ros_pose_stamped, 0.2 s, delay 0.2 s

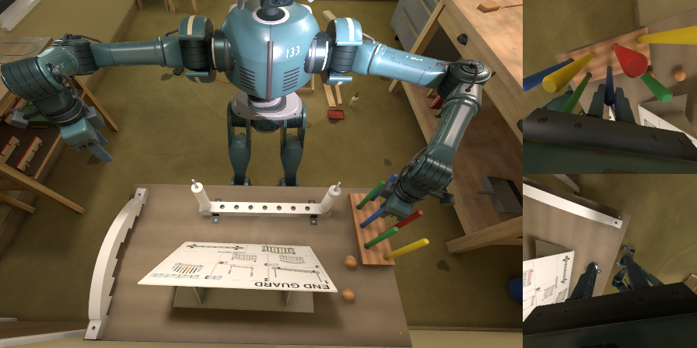R 387 -413 330, -1 0 -100, -87 -50 1, 48. L 477 332 183, 0 1 -100, 87 -49 0, 17. Base. Camera 726 -16 807, -50 0 -87, -2 100 1
right_pose: {position: {x: 0.3870, y: -0.4131, z: 0.3303}, orientation: {x: 0.866, y: -0.500, z: -0.004, w: 0.002}}
right_gripper: {position: 0.0480}
left_pose: {position: {x: 0.4773, y: 0.3324, z: 0.1826}, orientation: {x: -0.865, y: -0.503, z: -0.001, w: 0.002}}
left_gripper: {position: 0.0171}
base: {forward: 0.0000, left: 0.0000, turn_left: 0.000}

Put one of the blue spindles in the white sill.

left_pose: {position: {x: 0.4774, y: 0.3325, z: 0.1976}, orientation: {x: -0.865, y: -0.503, z: -0.001, w: 0.002}}
left_gripper: {position: 0.0000}
base: {forward: -0.0001, left: 0.0000, turn_left: 0.000}
